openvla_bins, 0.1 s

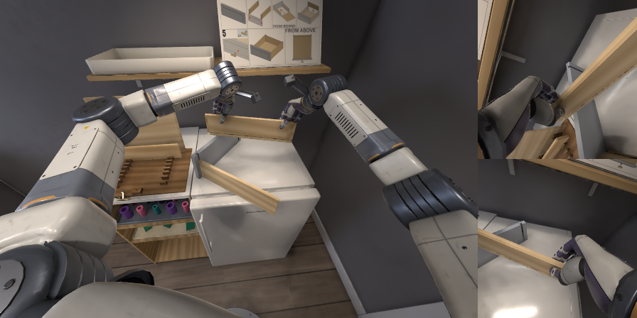R 173 -140 651, -37 64 68, 16 -67 72, 6, tips 15 34 124, 22 55 125, 5 55 125, -13 55 122, -27 55 110. L -66 -167 680, -32 66 68, -17 67 -72, 7, tips 15 -34 124, 20 -56 125, 4 -56 125, -13 -55 122, -28 -54 109. Base. Head 22 43. Camera 576, 0 -73 -68

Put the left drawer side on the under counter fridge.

128 128 128 128 128 128 0 128 128 128 128 128 128 128 128 128 128 128 128 128 128 128 128 128 128 128 128 128 0 128 128 128 128 128 128 128 128 128 128 128 128 128 128 128 134 117 125 128 128
